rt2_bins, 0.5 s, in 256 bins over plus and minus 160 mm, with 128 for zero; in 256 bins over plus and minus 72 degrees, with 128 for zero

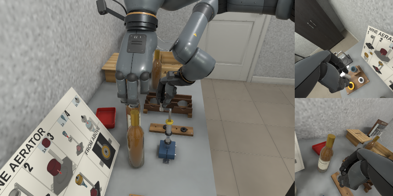R 519 -190 187, 21 9 -97, 38 -93 -1, 9, tips 17 34 123, 25 60 124, 6 59 124, -14 42 56. L 615 60 375, -2 -17 -98, -13 -98 17, 11, tips 16 -32 123, 25 -60 125, 6 -60 124, -14 -43 56. Camera 586 443 616, -1 -84 -54, -100 1 1

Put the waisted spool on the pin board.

0 140 83 51 128 128 120 255 128 128 128 128 128 128 128 128 128 128 128 128 128 128 128 128 128 128 255 128 128 128 128 128 128 128 128 128 128 128 128
